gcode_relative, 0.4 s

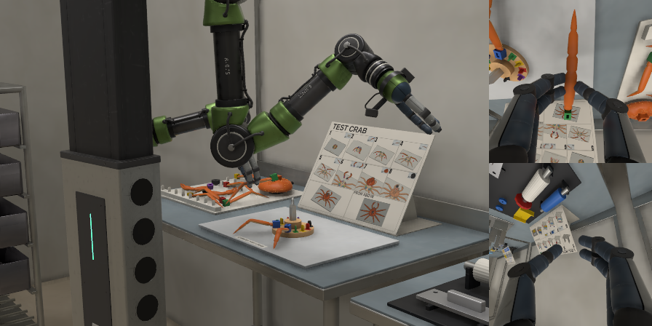R 314 -603 1229, 46 -54 -71, 72 70 -6, 25, tips 0 -21 145, 12 20 147, -12 21 147. L 391 34 1007, 25 -14 -96, 41 91 -3, 10, tips 0 13 144, 12 -14 146, -12 -13 147. Base. Camera -1042 -1391 1436, 69 70 -18, 71 -71 -2

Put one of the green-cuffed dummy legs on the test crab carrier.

T2 G91 G1 X-43.4 Y-49.8 Z-11.8 A7.0 B7.7 C-28.7 S0.0
